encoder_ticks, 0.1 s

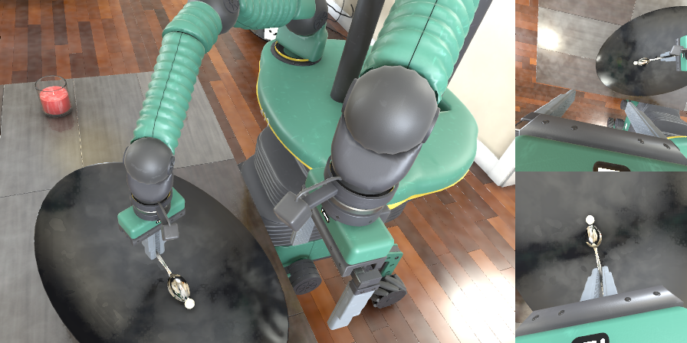R joints -25 69 37 60 -42 64 127, 483 178 79, 2 -6 -100, 90 44 -1, 9. L joints 23 1 -22 111 1 68 -46, 304 442 342, 0 0 -100, 0 -100 0, 110. Torso joints 320. Camera 516 661 797, -30 -64 -71, -94 31 12
1758,2833,2465,2736,1570,2776,3491,9,2314,2065,1798,3309,2054,2819,1529,110,320

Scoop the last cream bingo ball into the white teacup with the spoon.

1750,2836,2464,2728,1572,2778,3494,1,2314,2065,1798,3309,2054,2819,1530,110,320
